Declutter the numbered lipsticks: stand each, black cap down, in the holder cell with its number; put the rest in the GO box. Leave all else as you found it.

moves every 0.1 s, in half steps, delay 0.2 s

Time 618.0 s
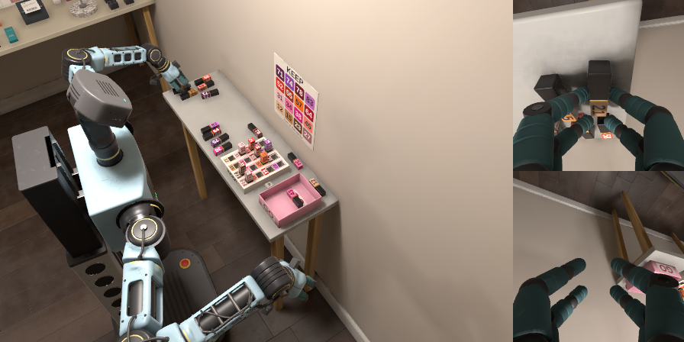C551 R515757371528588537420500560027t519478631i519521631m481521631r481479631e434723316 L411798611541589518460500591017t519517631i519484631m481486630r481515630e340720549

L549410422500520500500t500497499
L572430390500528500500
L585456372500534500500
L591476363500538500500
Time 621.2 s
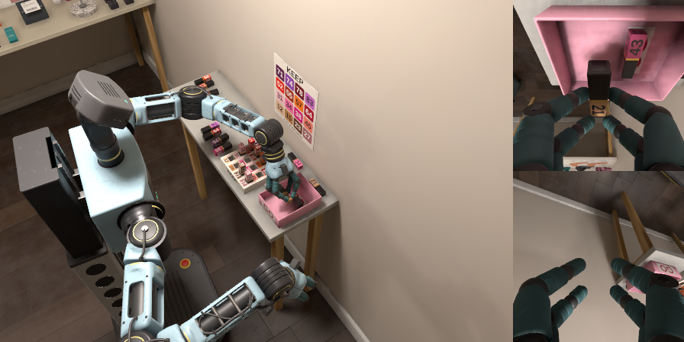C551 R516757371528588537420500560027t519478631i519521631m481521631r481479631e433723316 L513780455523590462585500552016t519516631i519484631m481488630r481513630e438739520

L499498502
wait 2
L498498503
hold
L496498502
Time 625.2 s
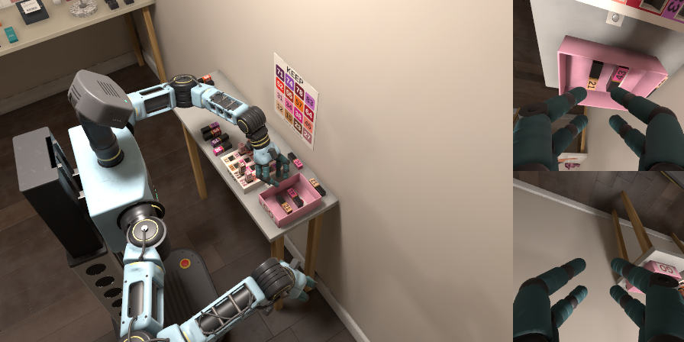C551 R516757371528588538420500560027t519478631i519521631m481521631r481479631e433723316 L506775467533589469570499571025t519521631i519479631m481480631r481521631e427738536

L403496632499418502500
L403498632500420503500e388484559
L403498632500420503500
L403498632500420503500
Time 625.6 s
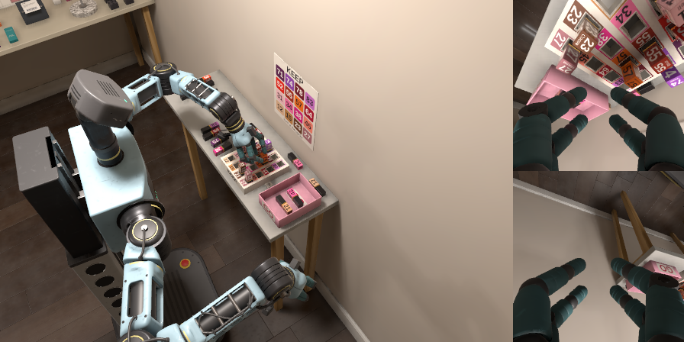C551 R516757371528588538420500560027t519478631i519521631m481521631r481479631e433723316 L488772492545589489524500597025t519521631i519479631m481479631r481521631e409737551

L401500631500420503500
L399504630500420503500
L404522623500424503500
L414550613502430501500
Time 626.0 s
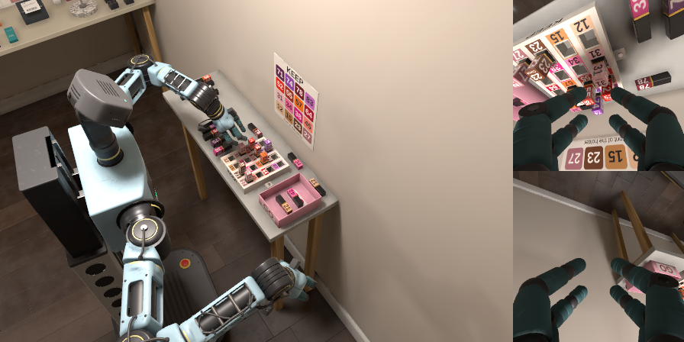C551 R515757371528588538420500560027t519478631i519521631m481521631r481479631e433723316 L474772512546589507483501599025t519521631i519479631m481479631r481521631e389734558

L432576587502446501500
L459586552502468501500
L481570521
L492542504499496502500
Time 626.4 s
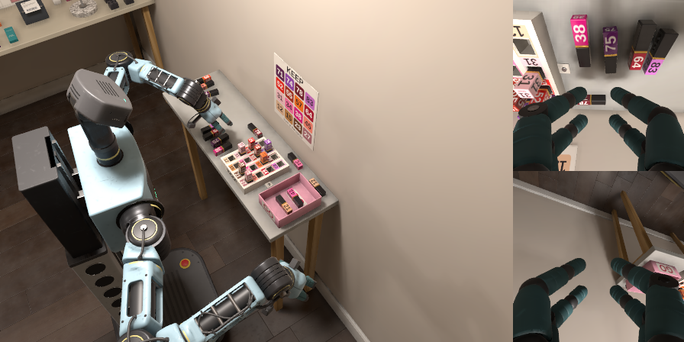C551 R515757371528588538420500560027t519478631i519521631m481521631r481479631e433723316 L457779535537589527441501580025t519521631i519479631m481479631r481521631e371732559

hold
hold
hold
hold
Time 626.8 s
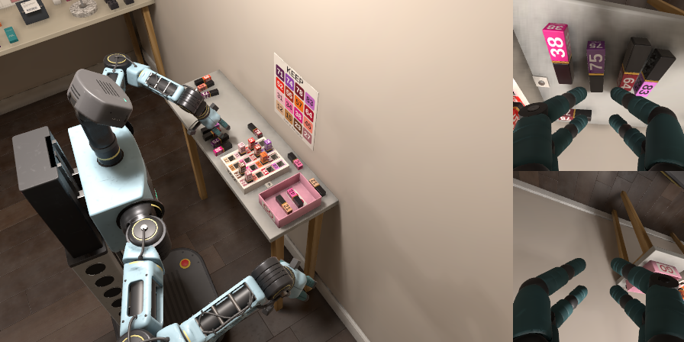C551 R516757371528588537420500560027t519478631i519521631m481521631r481479631e434723316 L455788537535589529436500577025t519521631i519479631m481479631r481521631e369734559

hold
L500500500
hold
L498502499
L498500499
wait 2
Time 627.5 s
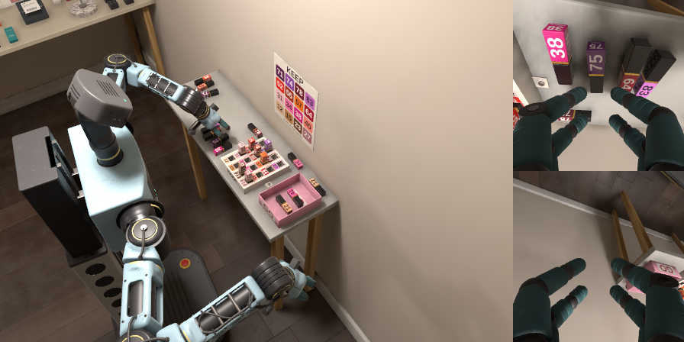C551 R515757371528588538420500560027t519478631i519521631m481521631r481479631e433723316 L455788537535589529436500577025t519521631i519479631m481479631r481521631e369734559

L500518500
L500536500501500498500
L501550498
L501548498503498500500
L498534499
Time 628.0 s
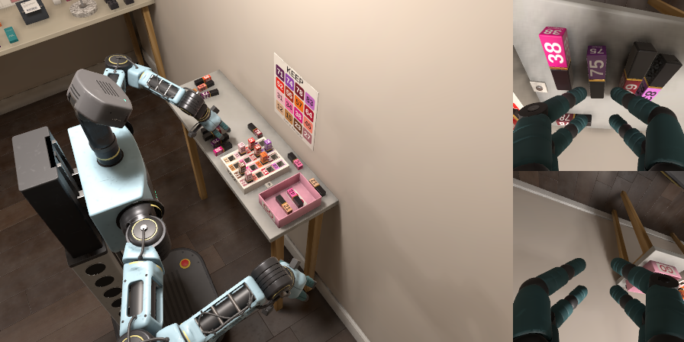C551 R515757371528588538420500560027t519478631i519521631m481521631r481479631e433723316 L455792537535589529436500577025t519521631i519479631m481479631r481521631e370735559

hold
hold
hold
hold
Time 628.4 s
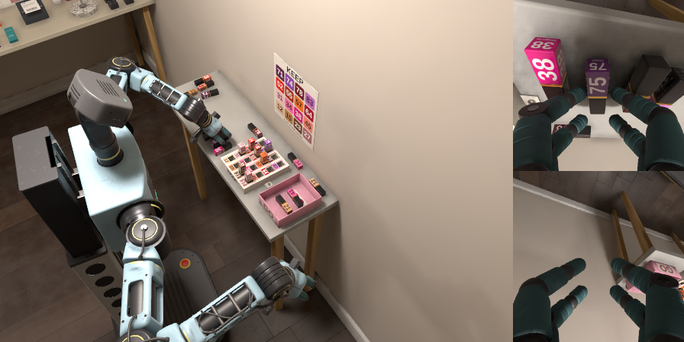C551 R515757371528588538420500560027t519478631i519521631m481521631r481479631e433723316 L455797537535589530435499576025t519521631i519479631m481479631r481521631e371737559

Lt500495500i500505500m500505500r500494500
hold
Lt500495500i500505500
Lt500497499i500504499m500504499r500495498
Li500505498m500504499r500495498
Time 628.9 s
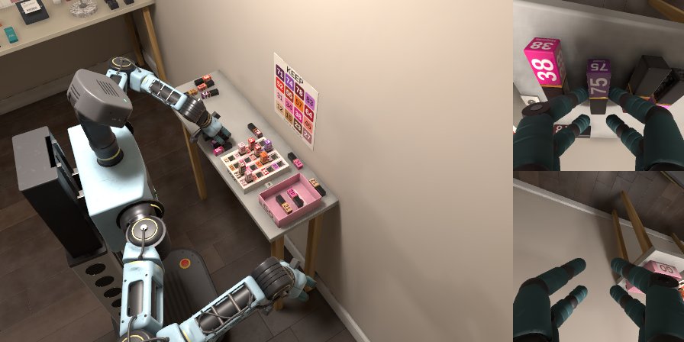C551 R515757371528588538420500560027t519478631i519521631m481521631r481479631e433723316 L455797537534589530435499576018t519517631i519483631m481483631r481516631e371737559

Lt500496499i500507498m500505499r500495498
L500494500m500503499
L500468500
L501436498498502499500
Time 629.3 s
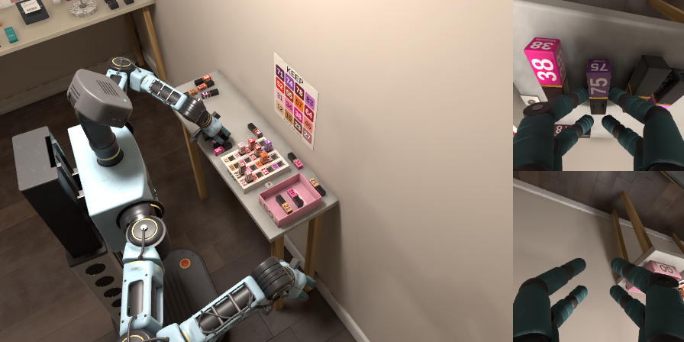C551 R515757371528588538420500560027t519478631i519521631m481521631r481479631e433723316 L455797537535589530435499576016t519516631i519484631m481487630r481511630e371737559

L505398489498508499500
L516376477500516500500e518470505
L536380449500532500500t500497499i500505498e548476504
L557402425500546500500r500500501e574488503
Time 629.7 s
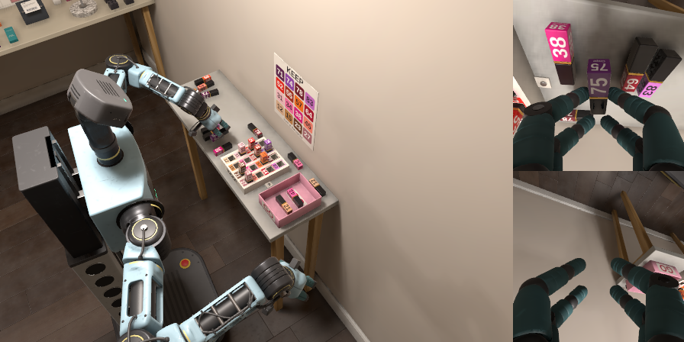C551 R515757371528588537420500560027t519478631i519521631m481521631r481479631e433723316 L456786536536589529437500578016t519516631i519484631m481488629r481510629e370735559

L574442401500562500500m500499501e596502496
L584476388500570500500e607514487
L586502380500574500500m500499500e606520481
L587514375500576497500i500504499m500499500r500501500e604520473
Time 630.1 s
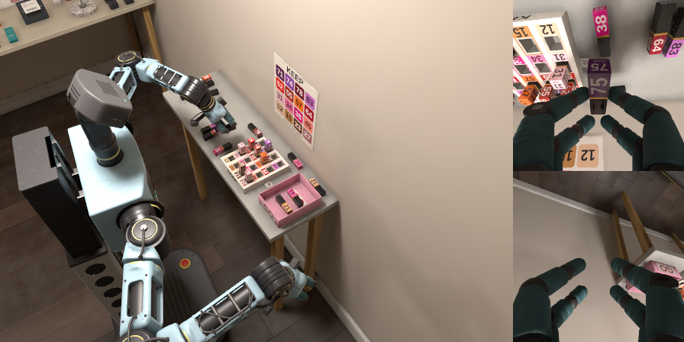C551 R516757371528588537420500560027t519478631i519521631m481521631r481479631e434723316 L466770523542589518461500592016t519516631i519484631m481488630r481510630e381732559

L587518375500576497500t500498499i500503499r500502500
L587520375500578497500m500498500
L587518375498578499500m500499500
L588520374498578499500t500497499i500506498m500501499r500499499
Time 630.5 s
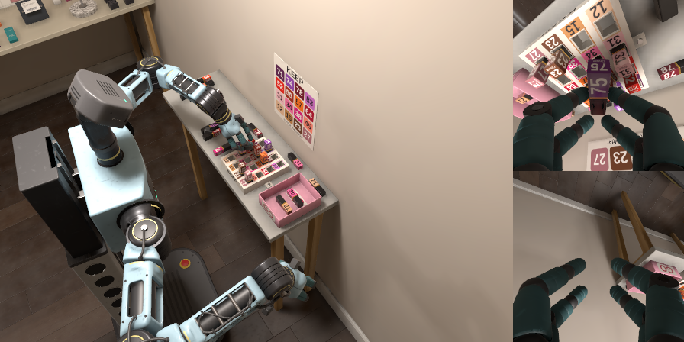C551 R515757371528588537420500560027t519478631i519521631m481521631r481479631e433723316 L482773502545589499504499600017t519516631i519483631m481487630r481511630e399735555

L588520374498578499500t500496499r500498499
L586520374497578498500m500502500
L584520376498578496500
L582520379498576496500
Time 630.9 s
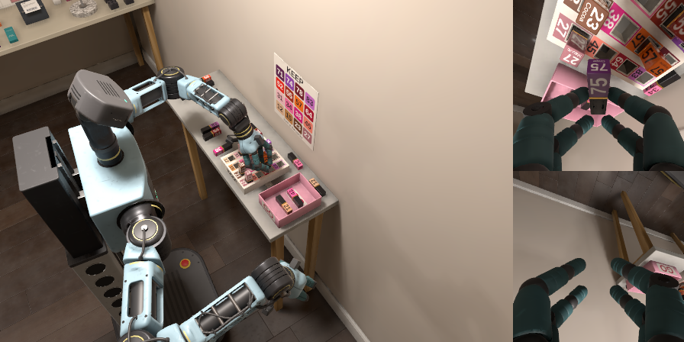C551 R516757371528588537420500560027t519478631i519521631m481521631r481479631e433723316 L497776480539590479548500588016t519516631i519483631m481487629r481511630e418738545

L569516397500564497500
L553512420500550497500
L530506453500530497500
L513504478
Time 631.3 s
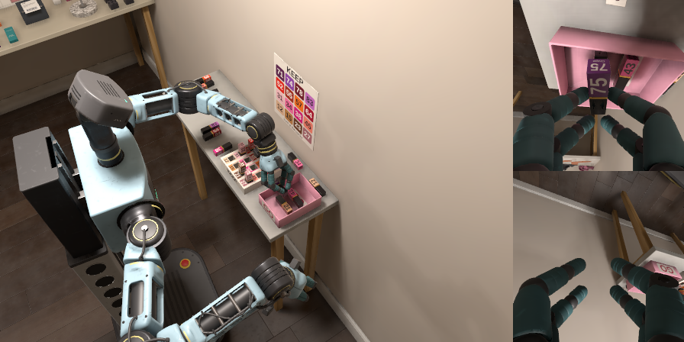C551 R516757371528588537420500560027t519478631i519521631m481521631r481479631e433723316 L510779460527589464580501560016t519516631i519483631m481488630r481510629e433739528

L502502497
hold
hold
hold
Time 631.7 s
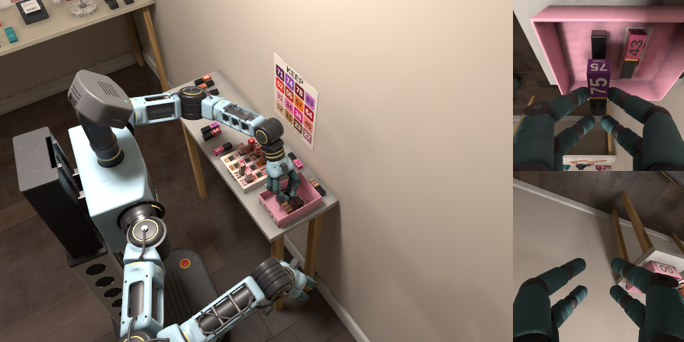C551 R515757371528588537420500560027t519478631i519521631m481521631r481479631e433723316 L513780455524589461585500552016t519516631i519483631m481488630r481510629e437739520

hold
L499514502
L500530503
L500546503
L499550502e498516496
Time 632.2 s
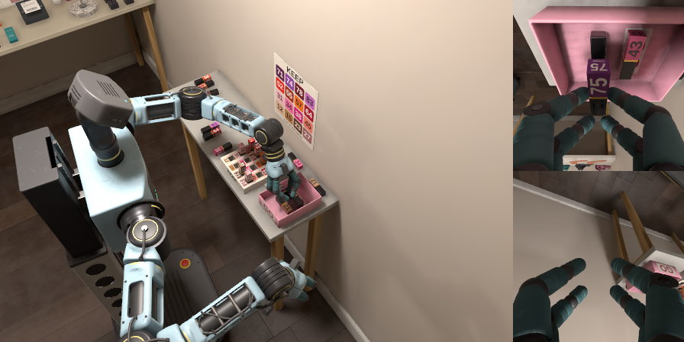C551 R516757371528588538420500560027t519478631i519521631m481521631r481479631e433723316 L513781456524589461585500553016t519516631i519483631m481488630r481510629e437740520

L499544502
L498534503500498500500
L496520502
hold
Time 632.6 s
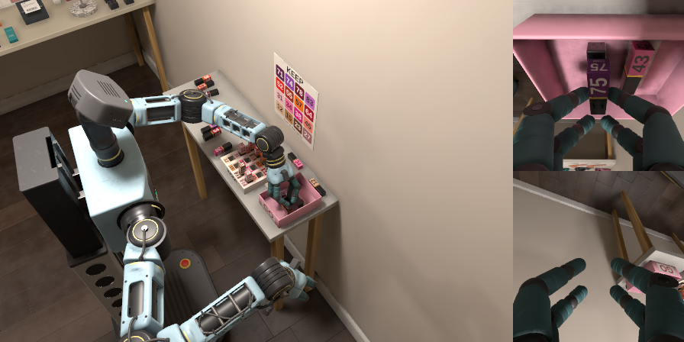C551 R516757371528588538420500560027t519478631i519521631m481521631r481479631e433723316 L514789456524589461585500553016t519516631i519483631m481488630r481510629e437743520

hold
hold
hold
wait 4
Lt500498499i500503499
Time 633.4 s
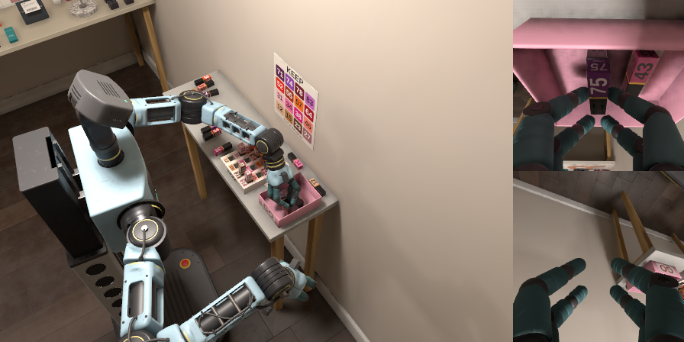C551 R516757371528588538420500560027t519478631i519521631m481521631r481479631e433723316 L513791456524589461585500553016t519516631i519483631m481488630r481510629e436744520

Lt500499500i500499500
Lt500502500i500498500m500498500r500502500
Lt500505500i500496500m500495500r500505500
Li500496500m500495500
Li500498500m500495501r500506501
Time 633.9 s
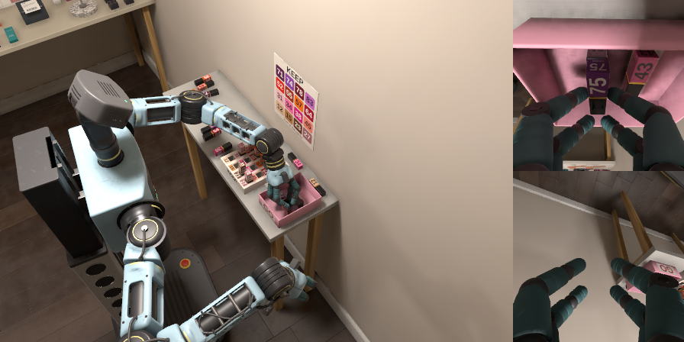C551 R516757371528588538420500560027t519478631i519521631m481521631r481479631e433723316 L513791456524589461585500553019t519516631i519482631m481488630r481511629e436744520

Lm500496501r500506501
Lm500496501r500505501
L497496500r500504501
hold
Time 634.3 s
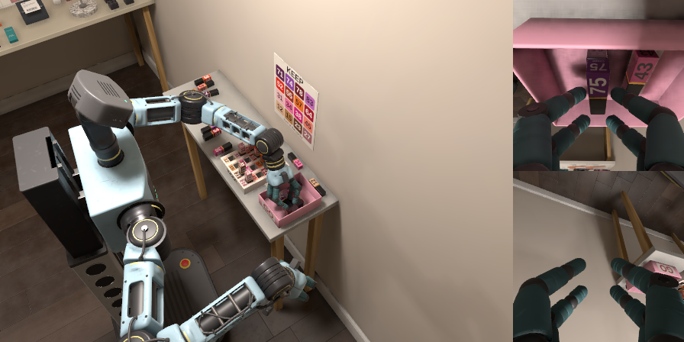C551 R516757371528588538420500560027t519478631i519521631m481521631r481479631e433723316 L513791456524589461585500553026t519521631i519479631m481482631r481518630e436744520

L496480502
L495450504m500499500
L484424523500494500500
L459410555498484499500
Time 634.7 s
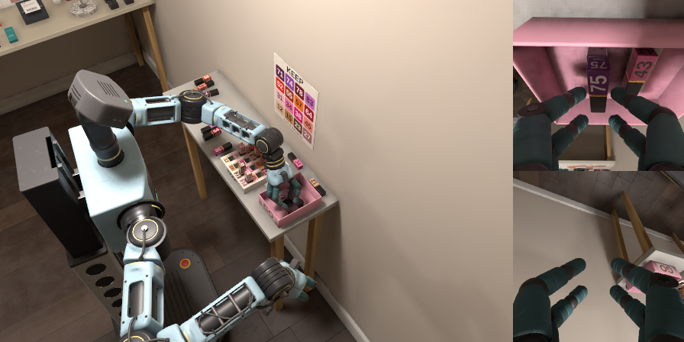C551 R516757371528588538420500560027t519478631i519521631m481521631r481479631e433723316 L513790456524589461585500553026t519521631i519479631m481480631r481520631e436743520

L435424589498474499500
L416452617497466498500e413488617
L407480630497462498500
L403496635497460498500
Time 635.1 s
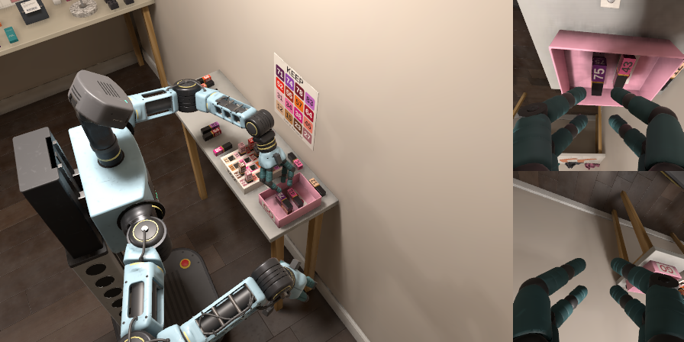C551 R516757371528588538420500560027t519478631i519521631m481521631r481479631e433723316 L508777463528589463580500560026t519521631i519479631m481479631r481521631e432739529

L403500635497458498500
L405504636497458498500
L406504637497460498500
L408504638498460499500
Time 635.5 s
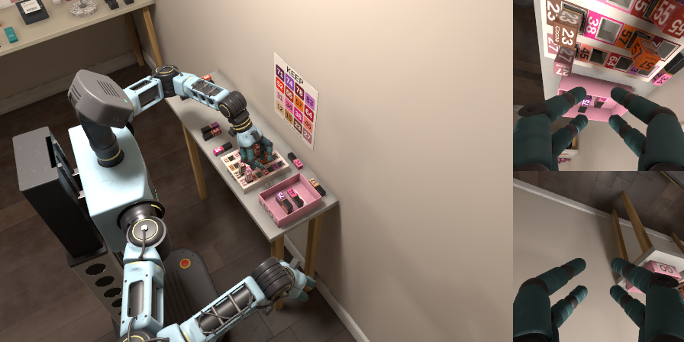C551 R516757371528588538420500560027t519478631i519521631m481521631r481479631e433723316 L491775488539587470562499579026t519521631i519479631m481479631r481521631e412739548

L410504639498460499500
L411504641498460499500
L413504642498460499500
L417504642500460497500
